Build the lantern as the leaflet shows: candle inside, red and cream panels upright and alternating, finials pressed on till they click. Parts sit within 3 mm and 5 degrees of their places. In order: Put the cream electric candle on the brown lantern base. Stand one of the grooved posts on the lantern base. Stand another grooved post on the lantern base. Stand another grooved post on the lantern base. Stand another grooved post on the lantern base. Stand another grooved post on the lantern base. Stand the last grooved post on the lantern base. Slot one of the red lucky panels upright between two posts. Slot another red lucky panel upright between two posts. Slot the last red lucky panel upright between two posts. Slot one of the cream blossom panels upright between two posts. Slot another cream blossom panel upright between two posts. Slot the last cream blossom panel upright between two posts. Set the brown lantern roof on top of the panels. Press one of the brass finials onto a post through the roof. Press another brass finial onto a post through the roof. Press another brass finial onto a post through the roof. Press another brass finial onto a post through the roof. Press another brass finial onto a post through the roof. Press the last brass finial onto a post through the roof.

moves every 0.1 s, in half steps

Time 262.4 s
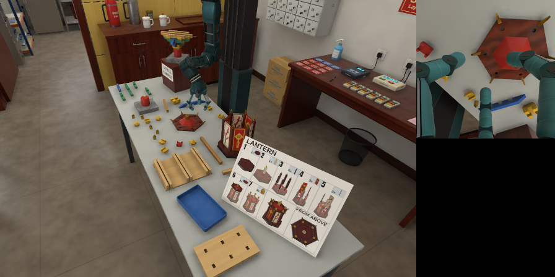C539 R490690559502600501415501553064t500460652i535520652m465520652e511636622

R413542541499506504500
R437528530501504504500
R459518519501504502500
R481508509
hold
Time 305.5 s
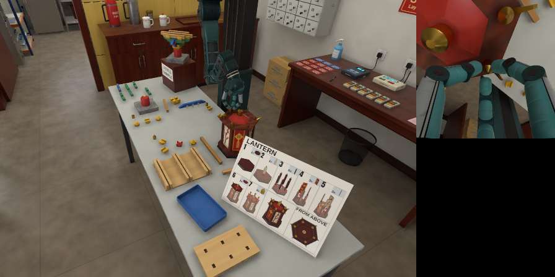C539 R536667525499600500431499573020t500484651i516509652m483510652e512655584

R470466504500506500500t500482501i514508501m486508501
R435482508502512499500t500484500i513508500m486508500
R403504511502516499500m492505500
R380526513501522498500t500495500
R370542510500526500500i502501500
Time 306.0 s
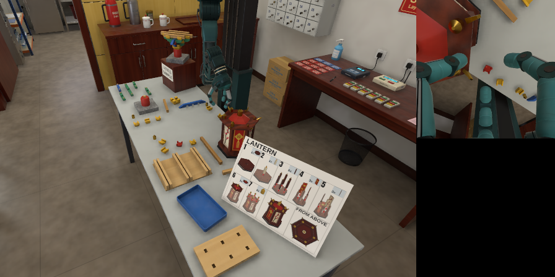C539 R518665527501600501440500580058t500463652i532519652m467519652e506656586

R368552503499528502500
R372558496499528502500
R373560492499528502500
R371562492501530502500
R371562492501530502500
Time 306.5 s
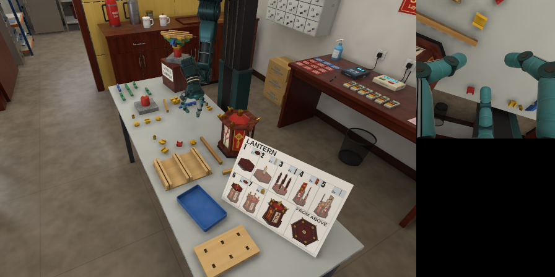C539 R485680527501600501462500593059t500462652i533519652m467519652e498658594

R371562492499530502500
R371560493499528502500
R371560493499528504500
R370560495499528504500
R374558497499528504500
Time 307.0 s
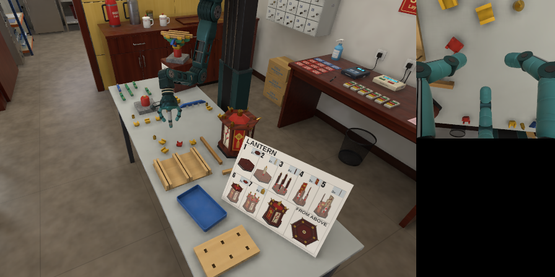C539 R452695525501600501487499599059t500462652i533519652m467519652e488656592

R387552496499526502500
R407542498499522504500
R436528498499514504500
R463516500499508504500
R484506497
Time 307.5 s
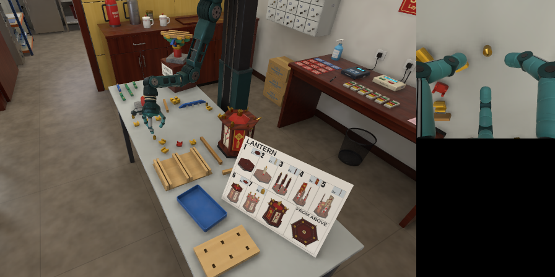C539 R431705525501600500504500600059t500462652i533519652m467519652e479653588

R496502499
hold
hold
R500512500t500504500i497498500m503498500
R499528502t500510500i492495500m508495500
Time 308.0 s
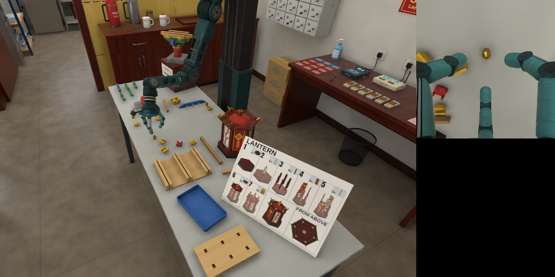C539 R431706525500600500504500600058t500463652i532519652m467519652e479653588

R501550504t500512500i490494500m510494500
R499562502t500512500i490494500m510494500
R500556500t500512500i490494500m510494500
R500540500498500499500t500512500i490494500m510494500
R500522500t500511500i490494500m510494500
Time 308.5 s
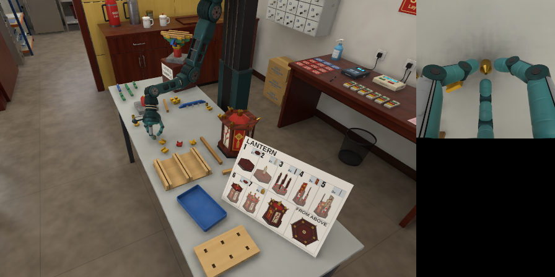C539 R431718525500600500504500600023t500482652i518510652m482510653e479653588

R500510500t500505500i496497500m504497500
R500504500t500501500i498499500m505497500
Rt500508495i489493493m512493493
Rt500517490i478487485m522487485
Rt500522486i472484479m527484479
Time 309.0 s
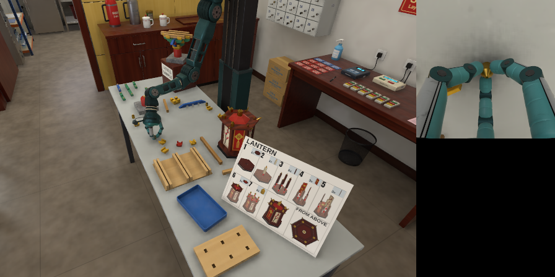C539 R431720526500600500504500600012t500488652i513508652m487508652e479653588

Rt500522487i471483479m528484479
Rt500523486i471483478m529483478
Rm529483477
hold
Ri470483477
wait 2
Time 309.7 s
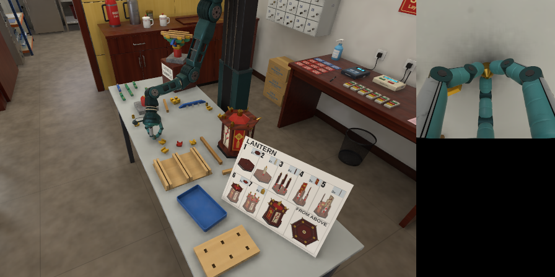C539 R431720526500600500504500600011t500489651i513508652m487507652e479653588

R500484500
R502464499500498500500
R519438491500492500500
R540420483502484499500
R569416470502474499500
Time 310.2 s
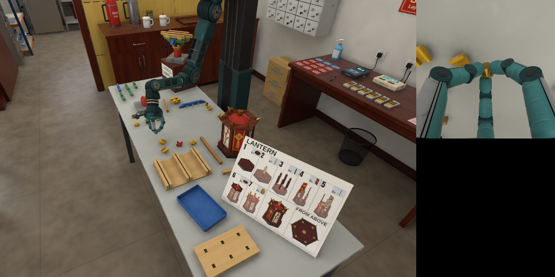C539 R436706523500600500496500600011t500489651i513508652m487507652e481653588

R592422462502466499500
R610432457502462499500
R615438455501462498500
R617442455501462496500
R617440457501462496500
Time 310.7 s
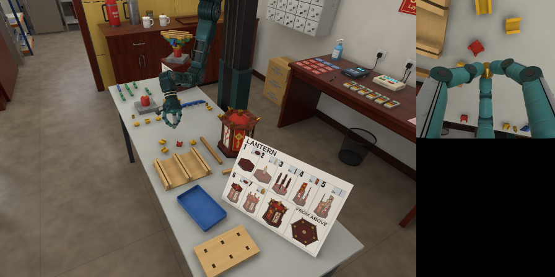C539 R464689512501600501464499593011t500489651i513508652m487507652e487653583

R616438459501462498500
R616440459501462498500
R616440459501462498500
R618440461501464498500
R617438463501464498500
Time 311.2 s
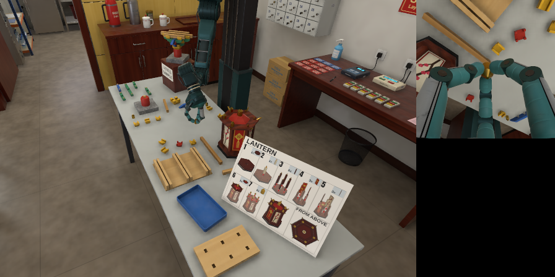C539 R494674502500600502436499576011t500489651i513508652m487507652e494649572

R618438466500464500500
R621442471498464499500
R624446476499464498500t500522487m530484476
R626454481501464498500
R630464484500466500500
